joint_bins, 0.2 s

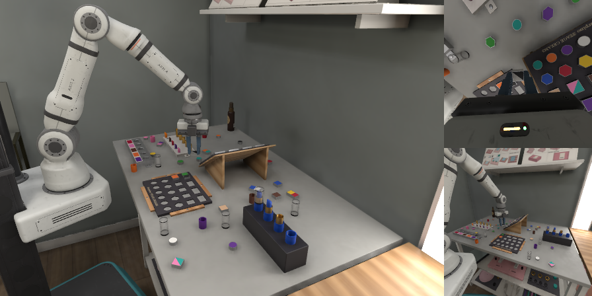R joints 29 19 116 0 46 -74, 459 -221 92, 0 0 -100, 70 -71 0, 23. Torso joints 438. Base. Camera -196 -1058 567, 63 66 -40, 72 -69 1

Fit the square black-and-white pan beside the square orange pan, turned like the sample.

145 121 145 128 118 75 47 128 128 128 128
